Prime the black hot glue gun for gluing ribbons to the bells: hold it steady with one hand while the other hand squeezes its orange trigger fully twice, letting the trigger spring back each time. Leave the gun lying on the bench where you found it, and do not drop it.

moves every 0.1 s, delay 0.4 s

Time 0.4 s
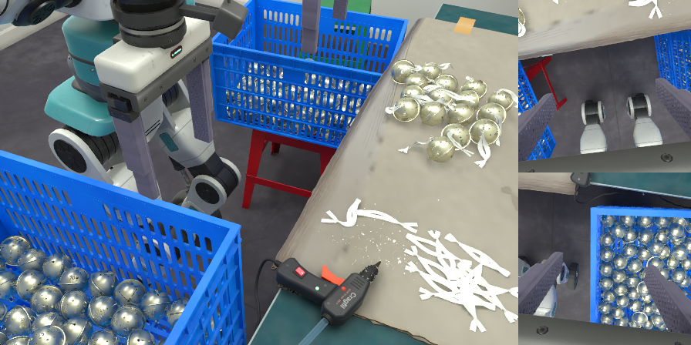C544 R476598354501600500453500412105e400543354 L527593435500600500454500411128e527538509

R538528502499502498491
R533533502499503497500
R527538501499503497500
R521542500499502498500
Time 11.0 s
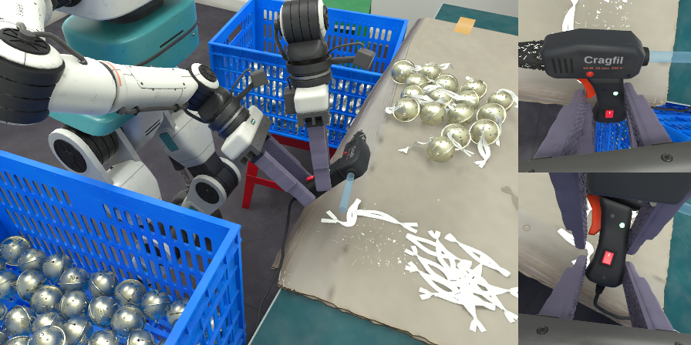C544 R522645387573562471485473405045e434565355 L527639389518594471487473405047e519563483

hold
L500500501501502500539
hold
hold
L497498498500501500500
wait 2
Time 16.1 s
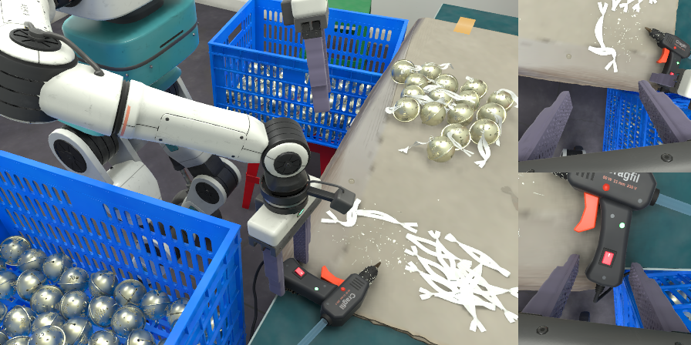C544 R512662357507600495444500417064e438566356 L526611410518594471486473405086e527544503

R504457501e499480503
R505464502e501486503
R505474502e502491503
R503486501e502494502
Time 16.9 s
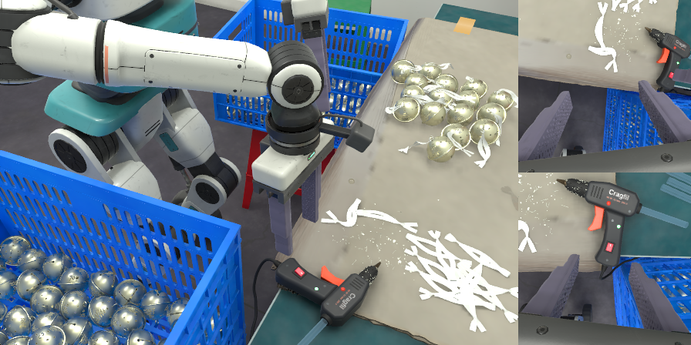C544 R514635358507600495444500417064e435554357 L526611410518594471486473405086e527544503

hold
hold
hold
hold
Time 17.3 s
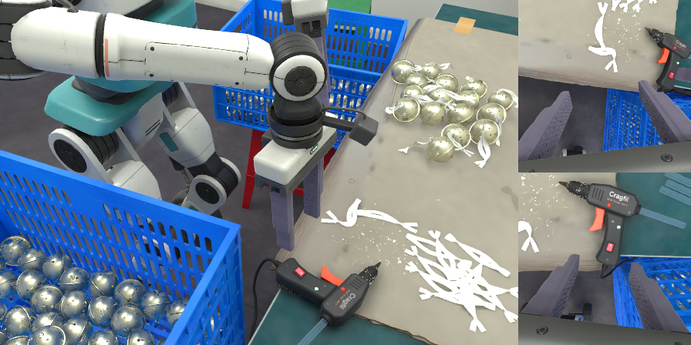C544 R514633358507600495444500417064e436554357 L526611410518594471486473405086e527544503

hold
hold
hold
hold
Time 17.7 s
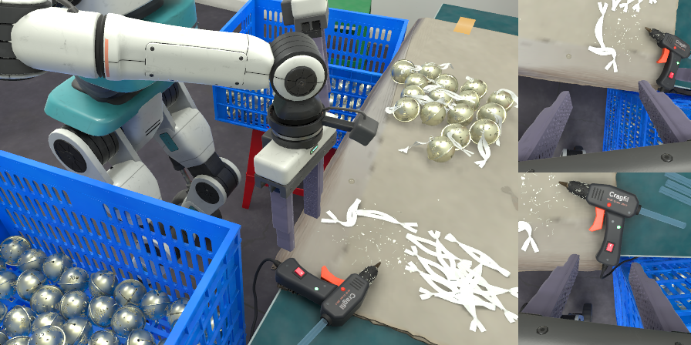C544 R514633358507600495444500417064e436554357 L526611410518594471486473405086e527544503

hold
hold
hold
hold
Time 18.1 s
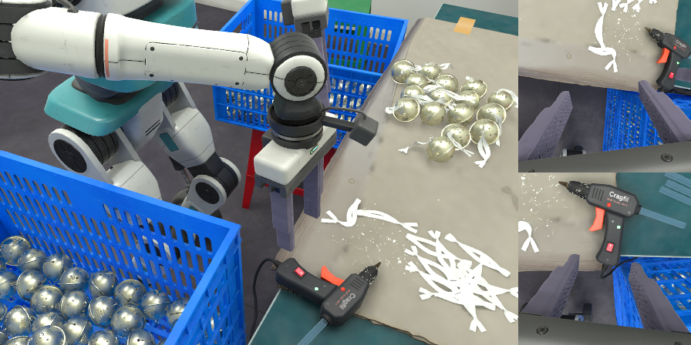C544 R514633358507600495444500417064e436554357 L526611410518594471486473405086e527544503

done
